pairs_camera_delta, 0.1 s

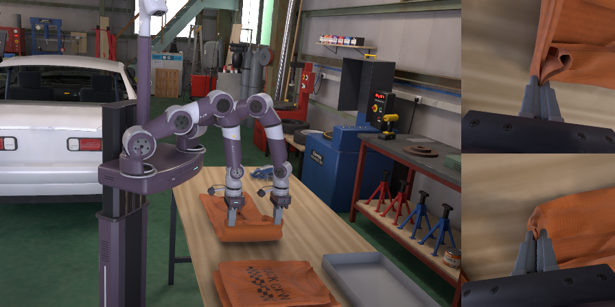R 2 277 1728, -7 95 29, -23 -30 93, 7. L 191 279 1771, -7 96 28, -22 -29 93, 5. Base. Camera 1654, 7 -96 -27

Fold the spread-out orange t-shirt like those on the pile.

R: position x=-3 y=-29 z=+13 rotation rx=-1.2 ry=+0.3 rz=+0.2 grip=-3 | L: position x=-3 y=-29 z=+12 rotation rx=-0.6 ry=-0.1 rz=+0.0 grip=-1 | base forward=+0 left=+0 turn_left=+0.0
